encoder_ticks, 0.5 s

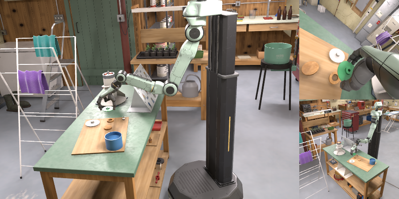R joints 23 18 94 -3 -75 5, 655 -231 110, 0 0 -100, 88 -47 0, 75, tips 20 10 149, 31 103 150, 8 104 149, -13 50 68. Torso joints 704. Base. Camera 888 1737 982, -25 -89 -39, -95 30 -7
2307,2258,3117,2012,1191,2107,75,20,10,149,31,103,150,8,104,149,-13,50,68,704,0,0,2048

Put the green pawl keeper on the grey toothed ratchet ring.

2409,2385,3070,2026,1109,2086,60,21,26,148,30,94,150,8,95,148,-14,52,67,704,0,0,2048
